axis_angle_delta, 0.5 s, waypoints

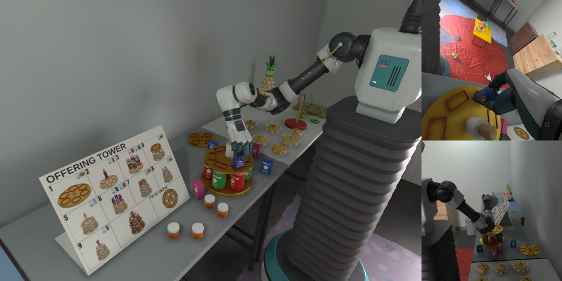R 432 -309 169, -1 -4 -100, 28 96 -4, 17, tips 15 29 125, 24 62 125, 6 61 125, -10 42 56, -22 41 51. Base. Camera 1141 183 721, -64 -58 -50, -70 71 6

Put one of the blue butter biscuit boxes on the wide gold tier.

position: 0.0 0.0 -0.1; gripper: 0.4; thumb: 0.1 0.0 0.0; index: 0.0 -0.1 0.0; middle: 0.0 -0.1 0.0; ring: 0.0 0.0 0.0; little: 0.1 -0.1 0.1
base: 0.0 0.0 0.0
